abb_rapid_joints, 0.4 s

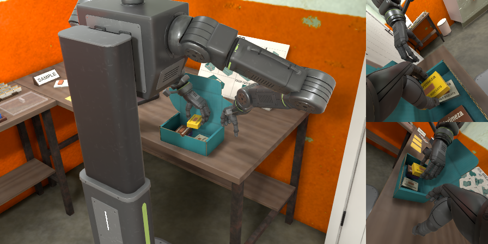R joints 35 67 -82 124 41 -31 7, 328 -165 118, 0 0 -100, 49 87 0, 68, tips 13 -1 104, 18 80 105, 3 79 105, -11 80 102, -23 79 90. L joints 44 34 -88 110 50 -44 -6, 334 -17 105, 0 -1 -100, -12 99 -1, 42, tips 13 -10 104, 18 -64 105, 4 -64 105, -10 -64 102, -23 -60 92. Torso joints 840. Base. Camera -758 -733 879, 70 50 -51, 56 -82 -3
T_ROB_R: MoveAbsJ [35.3,67.2,-82.5,124.3,41.4,-31.1,7.4], vmax, fine, tool0;
T_ROB_R: g_MoveTo 68.2;
T_ROB_R: Set_thumb [12.5,-1.3,104.4];
T_ROB_R: Set_index [17.7,79.8,105.4];
T_ROB_R: Set_middle [3.0,79.2,105.2];
T_ROB_R: Set_ring [-10.8,79.8,102.0];
T_ROB_R: Set_little [-22.9,78.9,90.2];
T_ROB_L: MoveAbsJ [44.3,34.2,-88.4,110.1,49.7,-43.7,-6.0], vmax, fine, tool0;
T_ROB_L: g_MoveTo 41.9;
T_ROB_L: Set_thumb [13.3,-9.6,104.5];
T_ROB_L: Set_index [17.6,-64.1,105.3];
T_ROB_L: Set_middle [4.0,-64.1,105.3];
T_ROB_L: Set_ring [-10.4,-63.5,101.9];
T_ROB_L: Set_little [-23.0,-60.2,91.9];
Set_torso [840.2];
Set_base [0.0,0.0,0.0];

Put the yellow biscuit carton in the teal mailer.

T_ROB_R: MoveAbsJ [35.3,67.2,-82.5,124.3,41.5,-31.0,7.3], vmax, fine, tool0;
T_ROB_R: g_MoveTo 68.3;
T_ROB_R: Set_thumb [12.6,-0.9,104.5];
T_ROB_R: Set_index [17.7,79.9,105.4];
T_ROB_R: Set_middle [3.0,78.9,105.2];
T_ROB_R: Set_ring [-10.7,79.4,102.0];
T_ROB_R: Set_little [-23.3,80.9,89.3];
T_ROB_L: MoveAbsJ [41.5,27.8,-91.5,97.1,51.4,-37.1,-13.4], vmax, fine, tool0;
T_ROB_L: g_MoveTo 27.0;
T_ROB_L: Set_thumb [13.3,-22.7,103.2];
T_ROB_L: Set_index [17.4,-57.1,104.3];
T_ROB_L: Set_middle [4.3,-61.0,105.0];
T_ROB_L: Set_ring [-10.2,-61.1,101.4];
T_ROB_L: Set_little [-23.1,-60.1,91.9];
Set_base [0.0,-0.1,0.0];
